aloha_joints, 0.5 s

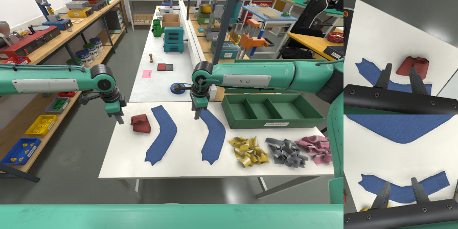R joints 96 33 -102 105 -88 80 -27, 555 -113 163, 0 0 -100, 99 15 0, 46. L joints 107 50 -114 116 94 -75 -12, 516 230 173, 1 0 -100, 97 24 1, 39. Torso joints 694. Base. Head 0 49. Camera 134 0 632, 66 0 -75, 0 -100 0
[1.868, 0.864, -1.995, 2.032, 1.645, -1.309, -0.204, 0.35, 1.671, 0.579, -1.777, 1.836, -1.534, 1.403, -0.472, 0.42, 0.694, 0.000, 0.000, 0.000, -0.001, 0.849]

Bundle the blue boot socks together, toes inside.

[1.879, 0.755, -1.975, 2.151, 1.646, -1.293, -0.087, 0.35, 1.649, 0.574, -1.768, 1.627, -1.516, 1.412, -0.757, 0.36, 0.692, 0.000, 0.000, 0.000, -0.001, 0.848]
